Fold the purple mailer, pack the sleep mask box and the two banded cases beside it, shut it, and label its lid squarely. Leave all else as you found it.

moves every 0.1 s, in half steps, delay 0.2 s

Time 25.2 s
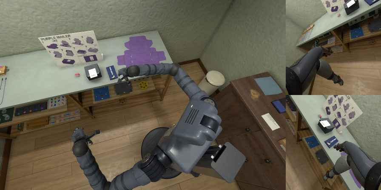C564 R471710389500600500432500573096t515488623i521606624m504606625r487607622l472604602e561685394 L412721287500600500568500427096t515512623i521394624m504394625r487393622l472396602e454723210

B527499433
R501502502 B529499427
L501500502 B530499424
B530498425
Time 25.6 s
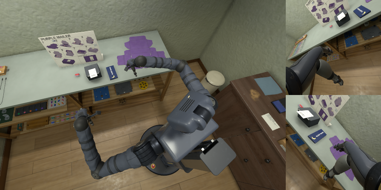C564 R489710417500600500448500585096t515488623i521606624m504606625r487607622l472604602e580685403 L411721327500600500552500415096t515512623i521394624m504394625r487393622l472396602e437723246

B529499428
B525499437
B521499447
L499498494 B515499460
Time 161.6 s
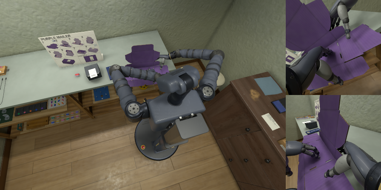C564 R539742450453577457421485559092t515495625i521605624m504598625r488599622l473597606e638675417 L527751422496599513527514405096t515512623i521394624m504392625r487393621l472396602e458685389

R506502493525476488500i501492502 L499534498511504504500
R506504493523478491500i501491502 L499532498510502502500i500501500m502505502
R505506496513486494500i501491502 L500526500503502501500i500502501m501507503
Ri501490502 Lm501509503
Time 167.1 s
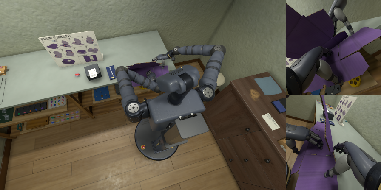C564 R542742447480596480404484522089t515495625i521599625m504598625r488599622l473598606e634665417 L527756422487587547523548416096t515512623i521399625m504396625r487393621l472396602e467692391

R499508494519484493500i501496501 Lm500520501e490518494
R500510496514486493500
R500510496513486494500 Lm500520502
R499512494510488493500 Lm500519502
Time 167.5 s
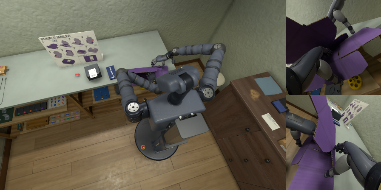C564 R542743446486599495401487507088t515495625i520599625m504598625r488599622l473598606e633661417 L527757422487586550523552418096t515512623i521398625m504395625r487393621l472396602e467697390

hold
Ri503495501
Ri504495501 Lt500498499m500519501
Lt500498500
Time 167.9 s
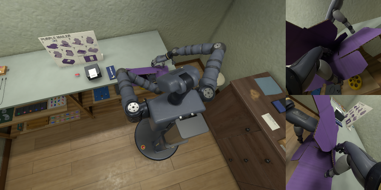C564 R542744446488599500401488501089t515495625i519599625m504598625r488599622l473598606e632660417 L527757422487586550523552418096t515512623i521398625m504395626r487393621l472396602e467697390

Ri505494501 Lt500496500m500518501
Lt500496501
Ri505494501
Lm500518501
Ri505494502 Li499511502
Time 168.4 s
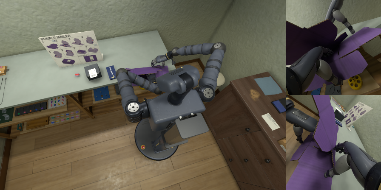C564 R542744446488599500401488501089t515495625i519599625m504598625r488599622l473598606e632660417 L527757422487586550523552418096t515511622i521397625m504395626r487393621l472396602e467697390

Ri506493502 Lm500517502
hold
Li498512503
hold
hold
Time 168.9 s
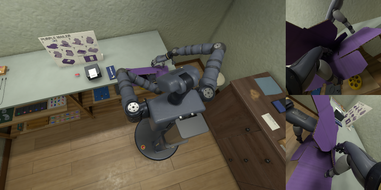C564 R542744447488599500401488501089t515495625i520599625m504598625r488599622l473598606e632660417 L527757422487586550523552418096t515510622i521397625m504394625r487393621l472396602e467697390

hold
Ri506493502 Lm500517501
Lt501498501
Ri506492502
Lm500516501
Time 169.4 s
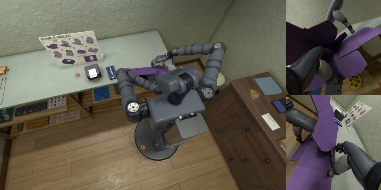C564 R542744447488599500401488501089t515495625i521599625m504598625r488599622l473598606e632660417 L528757422487586550523552417096t515510622i521397625m504394625r487393621l472396602e467697390

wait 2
Ri505493501
Li500512502
Lt501497501i500512503
Ri505492501
Lt501498500i499513503
Li499512503m500515502
hold
Lt500498501
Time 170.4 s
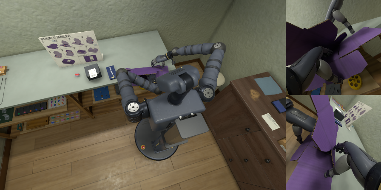C564 R542744447488599500401488502089t515495625i521599625m504598625r488599622l473598606e632660417 L527757422487586550523551417096t516510623i521397625m504394625r487393621l472396602e467697390

Lt500498501
hold
hold
Ri504492502
hold
Lt500499500
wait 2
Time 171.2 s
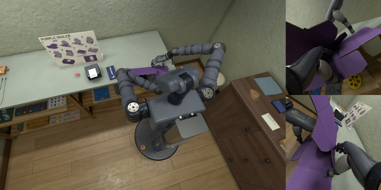C564 R542744447488599500401488502088t515495625i521599625m504598625r488599622l473598606e632659417 L527757422487586550523551417096t515509623i521396625m504394625r487393621l472396602e467697390

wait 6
Ri504491502
Lm500515502
hold
hold
hold
Ri505492501
hold
Lt501499500
hold
hold
Ri504492501 Lt500498500
Lm500514501
hold
hold
hold
Ri504491502
hold
L496520497491500500500
hold
Lm500514502
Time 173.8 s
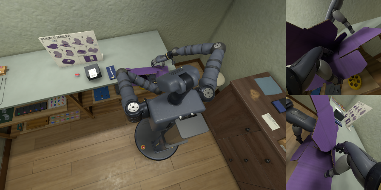C564 R542744447488599500401488502088t515495625i521599625m504598625r488599622l473598606e632659417 L527757422487586550523552417096t516509623i521396625m504394625r487393621l472396602e467697390

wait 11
Ri505491502
R501512493
R501514488
R501514484
R501514484498496496500
hold
hold
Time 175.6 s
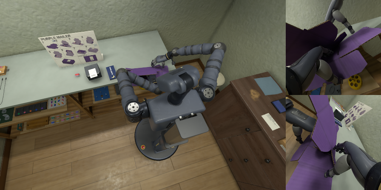C564 R542744446488599501401488502088t515495625i520598626m504598625r488599622l473598606e632659417 L528757422487586550523552417096t515509623i521396625m504394625r487393621l472396602e467697390

hold
Li500512503
hold
hold
Ri507492502
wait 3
Ri508492501
Lt501498501
R500510491
R498506496 Lm500513502
R497500504
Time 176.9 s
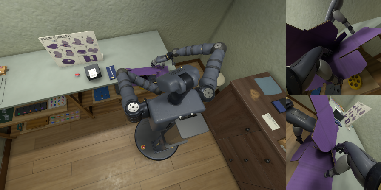C564 R542744446487599501401487502088t515495625i520598625m504598625r488599622l473598606e633659417 L527757422487586550523552418096t515509623i521396625m504394625r487393621l472396602e467697390

R498496510498494501500
R500494518495496504500 L496518500486500498500
R499494527486498504500i504495501 L496510500471500496500
R497494535478500506500i500497500 L496502500458500496500
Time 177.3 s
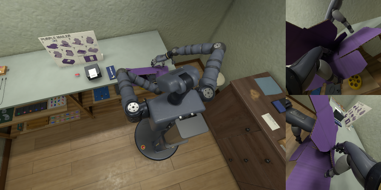C564 R541743447487599500401487501087t515495625i525595626m504598625r488599622l473598606e632660417 L527757422487586550523552417096t516509623i521396625m504394625r487393621l472396602e467697390

R493498537471500505500i498500500 L496500500453500494500
R494502534469500506500i497502500 L496500500453500494500t500502500i499511502e470476492
R496504529471502505500i498503500 L496502500453500494500t499504500
R499506525471502505500i498503499 L496504500455500493500t499504500
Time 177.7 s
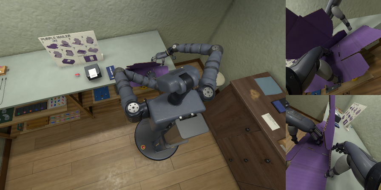C564 R541741453483598486401483503085t515495625i527592626m504598625r488599622l473598606e630667419 L528754421489594532524534409096t516507624i521398625m504394625r487393621l472396602e462693389

R496506524470502503500i497503499 L497506499459500493500t499502500m500511502
R496510524469502499500i497504499 L496510497467500496500t500501500
R496510524468502498500 Lm500510502
R496510524471500496500 L497520495
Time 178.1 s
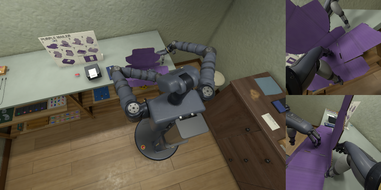C564 R540742457480591465402481508087t515495625i524596626m504598625r488599622l473598606e624675422 L528750421493599508525510404096t515512623i520401626m504395625r487393621l472396602e458688388

R495512522476500496500
R497512517483500497500
R498508510 Lm500509503
R500502504497500499500
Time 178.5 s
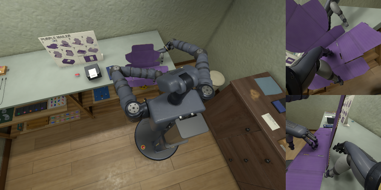C564 R540743461482582446402486512088t515495625i522598625m504598625r488599622l473598606e612682425 L528750422493600504525505403096t515512623i520401626m504395625r487393621l472396602e458687388

Li501507502m500508503
Li501506501m500508502
hold
Li501505501m500507502
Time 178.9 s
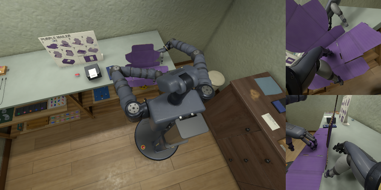C564 R540744462482580443402487513088t515495625i522598625m504598625r488599622l473598606e608685426 L528750421493600504525505403096t516512623i520403626m504395626r487393621l472396602e458687388

R500502500
Lm500507501
Lm500507501
R499502503 Li501504501
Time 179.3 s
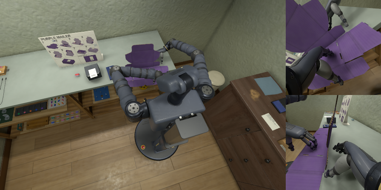C564 R540744462482580443402487513088t515495625i522598625m504598625r488599622l473598606e609684426 L528750421493600504525505403096t516512623i521403626m504395626r487393621l472396602e458687388

Lm500506501
Rt500501500i499497500m500497500r500499500l500497501 Li501503500
R514498511505498497500t500510500i499489500m500489500r500490500l500490503 L496508495
R535494523511494495500t500511500i500488500m500488500r500489500l499495502 L494490496i501503500e488482497
R548492530514490493500t500509499i500496500m500495500r500490500l499497501 L465474497488506494500i500503501m500506501
R547490529514490493500t500502499i500497500m500497500r500496500 L429462494491514491500i500496500m500499500
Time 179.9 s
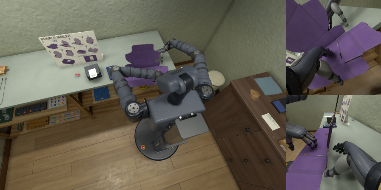C564 R541744463483581444401488512081t515498625i521594626m504594625r488596622l473591608e609684425 L527749421493600503525504403096t515512623i521402626m504394625r487393621l472396602e458687388

R543490520514492493500t500499500i500499500m500499500 L406460494495516489500i499491498m500495499
R544490512514494493500t500507500i500494500m500496500 L401466496496514491500i500492498m500494499e392474418
R547492506517494494500t500502500i500499500m500499500l499503499 L401478501496510495500i500495498
R547496497521494497500t500510500i500496500m500497500l499502499 L402492504
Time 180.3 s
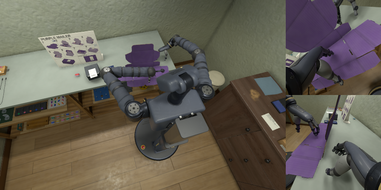C564 R551742469490587452400491504066t515506624i521587625m504587625r488586622l473586610e610682425 L515743420498600498517498402096t515512623i521399626m504398626r487393621l472396602e441682379

R546496494519496498500t500498500i500502500m500501500l499503499 L401500505
R543492493519496498500t500498500 L399500506
R533494491521496497500i500502500 L397500507497500499500
R524494484521498497500l499504499 L397500507
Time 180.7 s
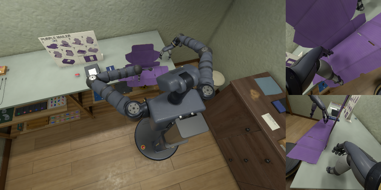C564 R562741470495593465400494500056t515512625i521583626m504584625r488586622l473585610e621675423 L493740420500600496513496401096t515512623i521398625m504394625r487393621l472396602e424680361

R514494478519498498500l499503499e551482478 L400502514e471490434
R509496476519498498500l499504499e547488478 L405508523
R507496477519498498500l500501499 L425518542
R504496476519498498500 L451530561
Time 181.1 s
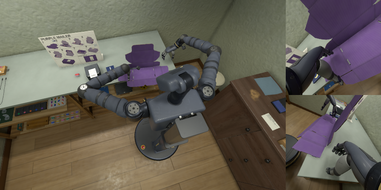C564 R567740467498598479400497497062t515509624i521585626m504586625r488586622l472588610e632669419 L471740422501600494512494401096t515512623i521398626m504394625r487393621l472396602e415679344

R504496476519498498500l500499500 L477536549
R507496477520498499500 L492538521
R505496482513498500500e527496483 L502526499
Re511506495 L501512488
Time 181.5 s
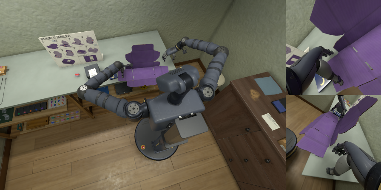C564 R568739463500600494400499495062t515509624i521585626m504586625r488586622l472588609e641665414 L459746432501600494512494401096t515512623i521398626m504394625r487393621l472396602e416681345

L503506483500498500500
L504506480500496500500
R498500501 L507504477500494500500
L506504475497490499500m500504501
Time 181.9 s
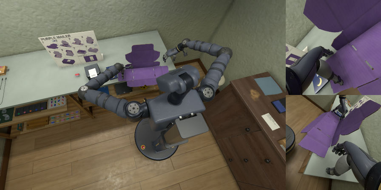C564 R569739461500600500400500494062t515508624i521585626m504586625r488586622l472588609e644665412 L459749431501600495513495401096t515512623i521399626m504391625r487393621l472396602e415682344

L507504477497488499500
L509504476497488499500m499505501
L509504478497488499500e500496500
L507504481498490501500i500495498m499505501
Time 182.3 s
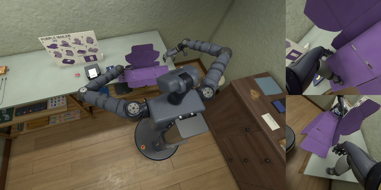C564 R569738461500600500400500494062t515508624i521585626m504586625r488586622l472588609e644665412 L460749426501600496519496402096t515512623i521398625m504391625r487393621l472396602e415683342

L505504487m500505501
L503504492497498499500
L503498496497498499500i500496499m500504501
L501490502
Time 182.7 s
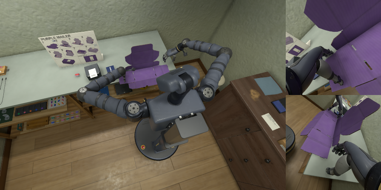C564 R569739461500600500400500494062t515508624i521585626m504586625r488586622l472588609e644665412 L462749423501600496526496403096t515512623i521398625m503393625r487393621l472396602e414683342

L503470496
L505452487m500498500
L505460487
L501484493m500497499
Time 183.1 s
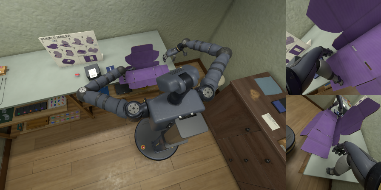C564 R569739461500600500400500494062t515508624i521585626m504586625r488586622l472588609e644665412 L462746422501600495527495404096t515512623i521394624m504397626r487393621l472396602e414682341

hold
hold
hold
hold
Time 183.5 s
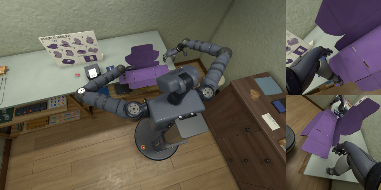C564 R569739461500600500400500494062t515508624i521585626m504586625r488586622l472588609e644665412 L462741421501600495526495404096t515512623i521394624m503394625r487393621l472396602e414680340

hold
R503498496
hold
hold
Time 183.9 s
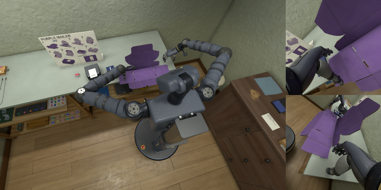C564 R569738460500600500400500494062t515508624i521585626m504586625r488586622l472588609e645665411 L462741421501600495526495404096t515512623i521394624m503394625r487393621l472396602e414680340

hold
hold
B494500500
B480500500
B468500500
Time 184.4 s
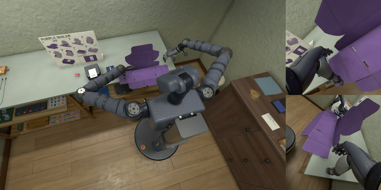C564 R569738460500600500400500494062t515508624i521585626m504586625r488586622l472588609e645665411 L462741421501600495526495404096t515512623i521394624m503394625r487393621l472396602e414680340

R502492490502500499500 B464500500
B470500500
B484500500
hold
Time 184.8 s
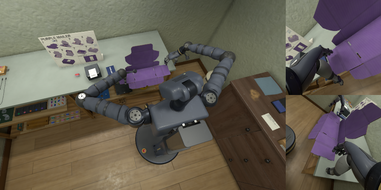C564 R572738449500600500400500494062t515508624i521585626m504586625r488586622l472588609e648665400 L466741409501600495526495404096t515512623i521394624m503393625r487393621l472396602e417680329

hold
hold
hold
hold
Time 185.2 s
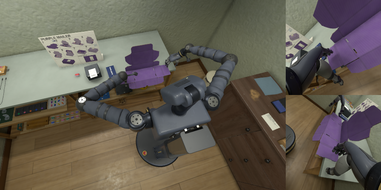C564 R573739446500600499400500494062t515508624i521585626m504586625r488586622l472588609e649665396 L466742406501600495527495404096t515512623i521394624m503393625r487393621l472396602e418680325

hold
hold
R474502497500494500500 L531498496512504503500t500493501i500511501m501508500r500508500l500505503
R447502490501488497500 L562496490528510507500t500489501i500516501m501512500r500513500l500509505
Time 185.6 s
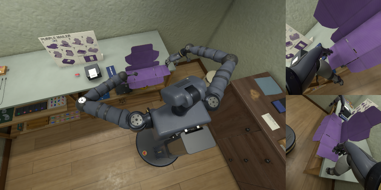C564 R573738445500600500400500494062t515508624i521585626m504586625r488586622l472588609e649665396 L466741406501600495527495404096t515512623i521394624m503393625r487393621l472396602e418680325

R435504489501486497500 L575498491532512507500t500487500m500512500r500512500l500509504
R436506491501488497500 L574500492531512505500t499494500i500505500m500505500r500505500
R438508490502492499500 L568504490532510507500t499495500m500505500r500505500
R438506490503494501500 L561508489534508506500t500495500i500503500m500502500l500502501e517532532
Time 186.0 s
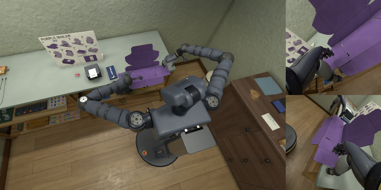C564 R564739444501600500401501487062t515508624i521585626m504586625r488586622l472588609e642665400 L477741405498599511521511403079t516501624i521409625m504405625r487405621l472404607e419683327

R439506487 L554516488534504506500t501486500i500507500m500503500
R439508487503498501500 L547520487534502506500t500499500i500499500m500502500
R439508487504498503500 L544524486535500503500t500503500i500497500l501502501
R439508487504498503500 L544524486535500503500l500501500
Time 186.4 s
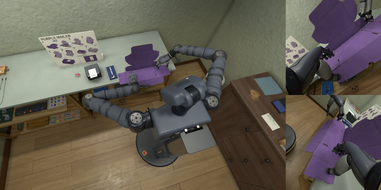C564 R550740442502600501402502482062t515508624i521585626m504586625r488586622l472588609e632664405 L490742404494593535514536408067t515493624i521413625m504409625r487410621l472407608e422690334

R439506487503498501500 L542526487534500506500
R439508489504498500500 L539526488534500506500e540560528
R447510490 L531528492536500505500e536554520
R455514490503498501500 L524528495536500505500
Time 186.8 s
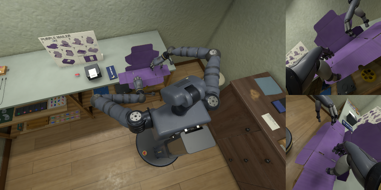C564 R537742439501600503402502480062t515508624i521585626m504586625r488586622l472588609e622664407 L500747401491581558512559420070t515495624i521410625m504410625r487410621l473411609e429705340

R471518496 L520528495536500505500e529560495
R484520499503500501500 L518528496533500504500e527564483
R489522501504500503500 L518530496533500504500e529564477
R491524500504500503500 L516530497536500505500e529560477
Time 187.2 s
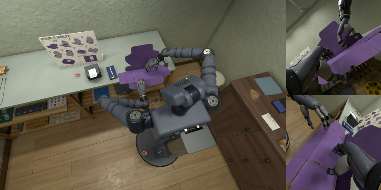C564 R527745437501600505402502479062t515508624i521585626m504586625r488586622l472588609e614666409 L505752401488562577510578438070t515496624i521410625m504410625r487410621l473412609e437717343

R489524501503500501500 L510526506534500506500e525550479
R492526502504500498500 L500520518531500505500e520536482
R495526503i500504500 L492510526519502502500e510516493
Ri499507501 L490500531507502501500
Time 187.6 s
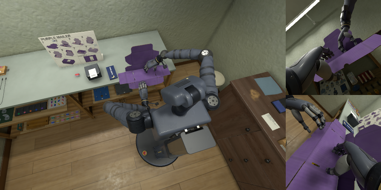C564 R524748437499600508402500479060t515508624i521582625m504586625r488586622l472588609e612668410 L509757401485540590506592460070t515496624i521410625m504410625r487410621l473412609e443730338

Ri499509501 L491490528503500501500
R502526504i499510501 L494484520
Ri499512501 L495484509
Ri499513500 L497486504497500499500
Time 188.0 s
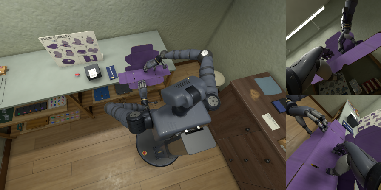C564 R523749437498600508402500479060t515508624i522579625m504586625r488586622l472588609e612668410 L507757406486531594504595470070t515496624i521410625m504410625r487410621l473412609e444732338

Ri499514500 L499484498492500497500
Ri499514500 L500482496485500496500
Ri498515500 L500480496479500497500t500497501
Rt499499500i498516500 L501478497477500498500t500496501
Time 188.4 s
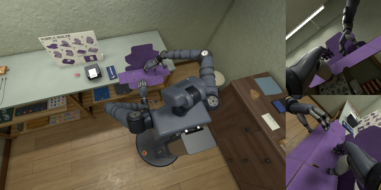C564 R524749437498600508402499479059t515509624i521580625m504586625r488586622l472588609e612669410 L507753406486533593505594467073t515499624i521410625m504410625r487410621l473412609e443730338

Ri498517500 L500480500479500497500e487480506
Ri499518499 L500484504480500496500t500495500
L499486507480500496500
Ri500516499 L498486505479500497500
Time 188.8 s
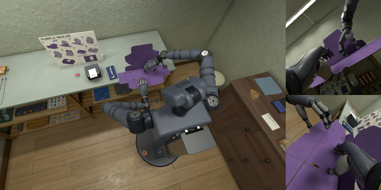C564 R524749437498600508402499479060t515509624i520582625m504586625r488586622l472588609e612669410 L508749405486548587507588453072t514498624i521410625m504410625r487410621l473412609e439726337

L497484508479500497500
Rt500511500i501495501m500499500 L498482510478500495500t501497500
Rt501525498i501485502m500495500 L499482512476500496500
R504524503499500498500t503539493i501475501m500490499 L497482512477500498500t501497501e494472516
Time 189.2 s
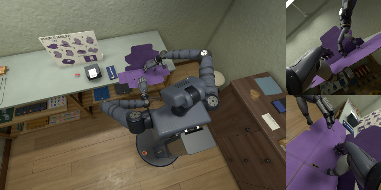C564 R523749437499600509402501479070t515506624i520597625m504585625r488586622l472588609e611668410 L508746405488561578509579440071t515496624i521410625m504410625r487410621l473412609e437723338

Rt503543490i500472500m500490499 L496480515477500498500t501498501
Rt502520494i500473498m500496499 L497478517479500497500
Rt498468505i501492499m500509501 L498478519479500497500
Ri501497500 L498478523479500497500
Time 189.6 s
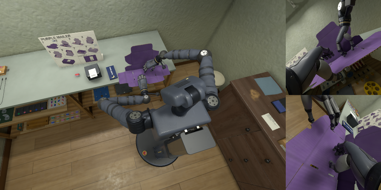C564 R522749437497600509402499480029t517540619i520592626m504576624r488586622l472588609e611669410 L507743407489574567511568427071t515496625i521410625m504410625r487410621l473412609e436717341

R512524501 L496472533479500497500
Rt499479502i501498501 L492468539479500497500t499497500
Rt500482501 L493478528
R509526500t501484500 L497492512
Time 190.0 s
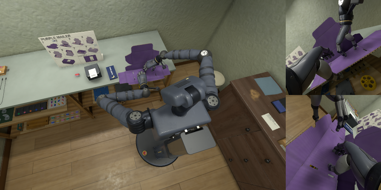C564 R523749438497600509402499480050t515520623i520586625m504585625r488586622l472588609e612669410 L507738411491584554513555417071t516497625i521410625m504410625r487410621l473412609e435712344

Rt501485500i502497501
Rt501490500 Lt499494499
L500500509e501490506
Rt501500500 L495492531t499493500
